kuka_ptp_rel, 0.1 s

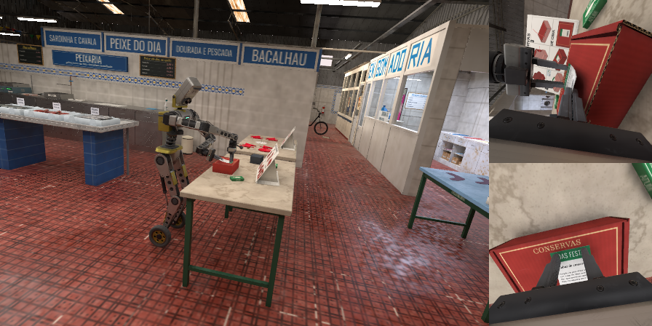R joints 85 0 -108 49 98 -73 48, 544 -10 97, 0 0 -100, 0 -100 0, 40. L joints 44 14 -98 101 147 91 -171, 447 -10 95, 97 0 -26, -26 0 -97, 0. Torso joints 445. Base. Camera 1049 -2252 711, -16 95 -26, 98 20 10

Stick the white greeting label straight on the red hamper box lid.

R: PTP_REL {A1 -0.39, A2 -0.37, A3 0.00, A4 -0.78, A5 -0.08, A6 0.08, A7 -0.34}
L: PTP_REL {A1 0.02, A2 0.10, A3 0.05, A4 0.02, A5 0.13, A6 -0.14, A7 0.01}
L: GRIP(0.3)
